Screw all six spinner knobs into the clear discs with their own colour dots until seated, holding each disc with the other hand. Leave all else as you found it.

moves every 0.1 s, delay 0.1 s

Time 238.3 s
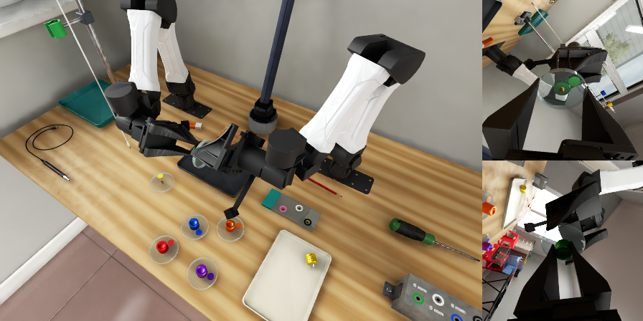C550 R475610352585498447524412542024 L471614344416501555470415457069

R501498503561498461500 L499495497437501540500
R500497503559498463500 L499495497440501538500
R499499502542498473500 L499496499457501527500
R499499501524499485500 L500496500476500516500
hold
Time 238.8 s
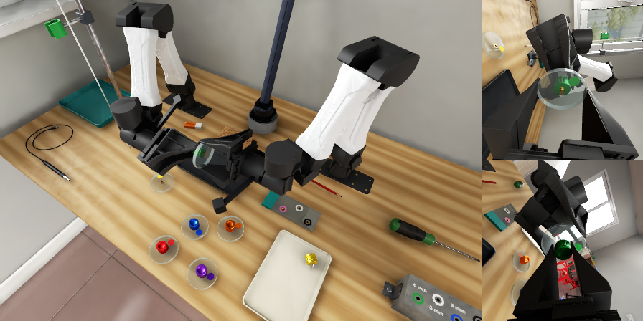C550 R476609352585497447482404477024 L471613344417504555511404524069

R499500500 L500497499494499505500
hold
hold
R501499499502500498522 L503499500498500502500
R502497498499501500500 L504500502500500501500
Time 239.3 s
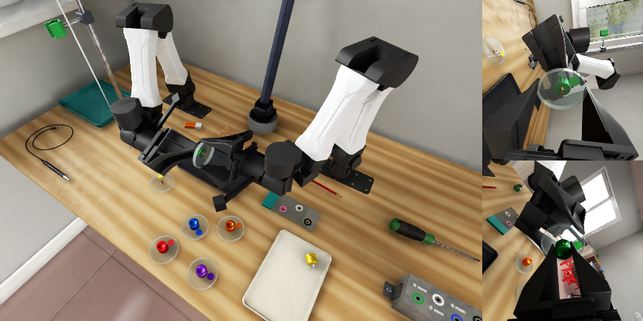C550 R476609352585497447481405476025 L471613344417504555512404526069

R500496497497506501500 L504500503500500500500
R500496498495511503500
R499497499494519506500
R499497499493526509500
R498497498493531512500
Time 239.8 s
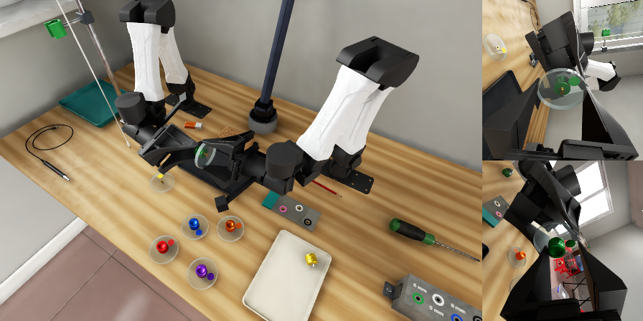C550 R475607351572497431483402486046 L472615345417505555511404524069

R498498498493533513500
R498498498492532511500
R498499498491530509500
R497498499492526507500
R498497501493520505500
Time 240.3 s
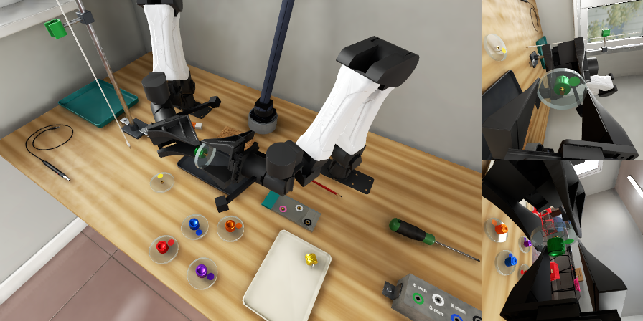C550 R475607350535497406496400502046 L472615345417505555511404524069

R499496501495514503500
R500497501497509502500
hold
R500498502498502500471
hold
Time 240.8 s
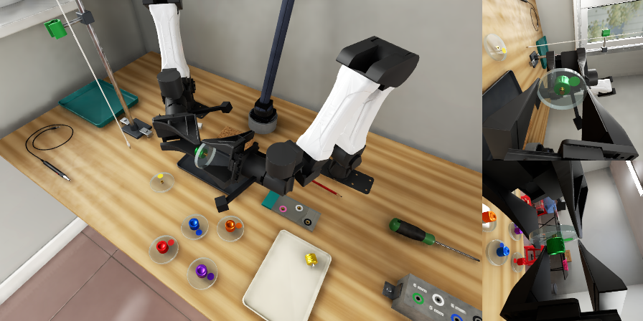C550 R475607350522494403500400506044 L472615345417505555511404524069

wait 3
R501492500497500500492
hold
hold
R502494500498500500500 L502500501499500501510
R502496499499501500500 L505500501
R494497501500502504500 L512500497500500500500
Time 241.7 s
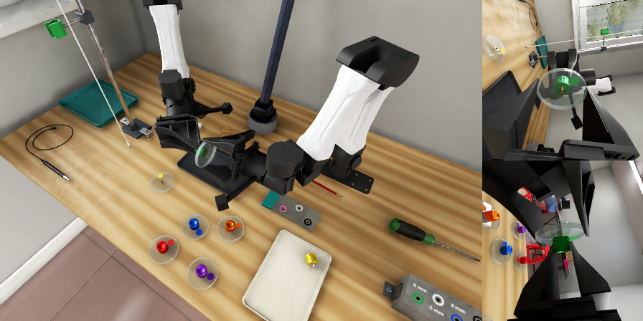C550 R475608350521496402500400504023 L472614345417504555512404526075

R483499501500503509500 L518499491502499499500
R470505495504505521500 L525500482511493491500
R458514486509507533500 L530503477521487483467
R453519481513506542500 L530505477529482477500
R453519478515503545500 L527509480533480474500
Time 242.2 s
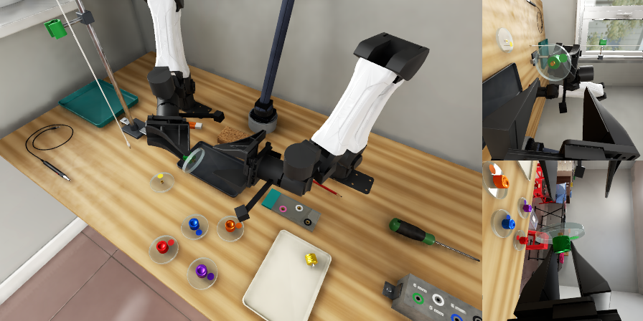C550 R463615347513514402535407491023 L482615338411508546495400507049

R454519477516500545500 L524511482536478473500
R454518475517497544500 L522512483536477474500
R453519474519494543500 L521510483536476475500
R452521475521491542500 L521510483535476476500
R453524475523488540500 L522509483535475477500
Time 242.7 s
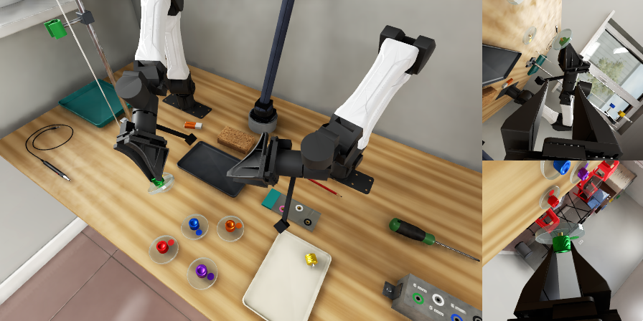C550 R445625338500543410581448475023 L491619331406523525468417455042

R454529475523487537500 L523510483534474478500
R461533473520488529500 L523509483534472479500
R469537473515490521500 L524509483534471479500
R481536476509493512500 L523510483533470480500
R490532481 L524511483533470480500
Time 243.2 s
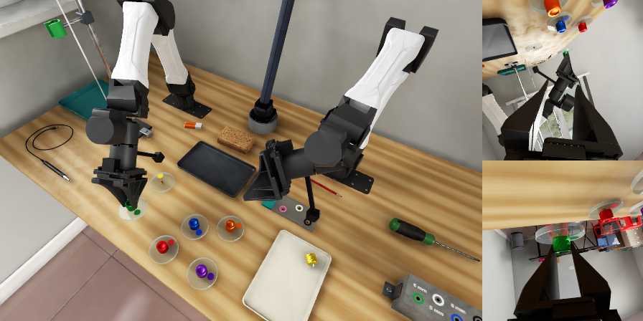C550 R428641327489566426599498484023 L502624323413549503479469407042

R495526487 L524512483532469480500
R495519491 L525511483531468480500
R496512494 L525511484530467480500
R497508497499501501500 L525511485529466481500
L526511484527465480500
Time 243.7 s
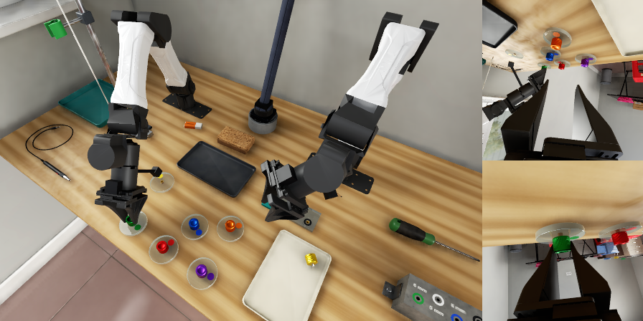C550 R427650324489568427599499485023 L512630317432573495524515404042

R497503499499501501519 L527511484526464480500
L527511484525463480500
R497501500 L527511484524462479500
R498493505500500500500 L527511484522462478500
R500483511 L527511484521462478500
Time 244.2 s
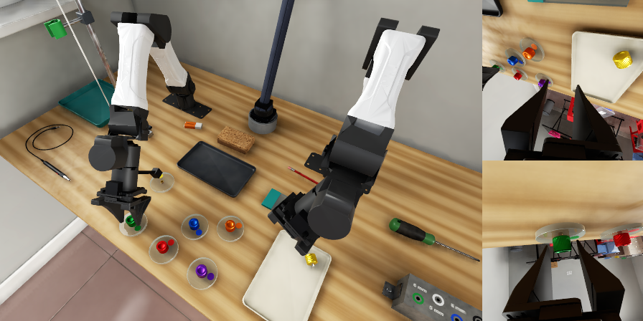C550 R427650324489567427599500485042 L523634311458591496572530437042

R502472521500499500500 L528511484519462477500
R505465530499498500500 L529510484518462476500
R509470539499496500500 L528510484515465476500
R512479546500494501500 L525509485513468478500
R512490550501492501500 L520508488509475482500
